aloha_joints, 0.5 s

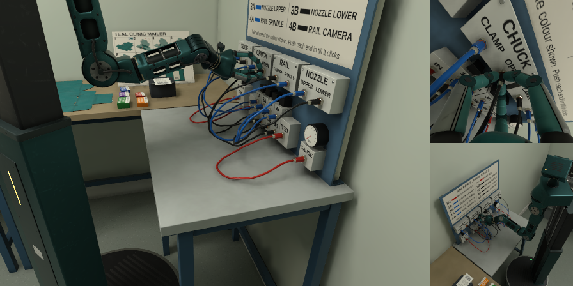R joints 36 -3 108 36 -55 33, 513 -262 224, 73 -65 -21, -49 -72 49, 12, tips 0 -14 152, 12 7 151, -14 8 152. Torso joints 828. Base. Camera -360 -697 444, 73 50 -46, 57 -82 2
[0.621, -0.044, 1.888, 0.637, -0.956, 0.584, 0.08, 0.000, -0.014, 0.152, 0.012, 0.007, 0.151, -0.014, 0.008, 0.152, 0.828, 0.000, 0.000, 0.000]

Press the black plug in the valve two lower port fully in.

[0.635, -0.141, 2.010, 0.660, -0.984, 0.556, 0.20, 0.000, -0.023, 0.152, 0.019, 0.011, 0.152, -0.020, 0.011, 0.152, 0.828, 0.000, 0.000, 0.000]
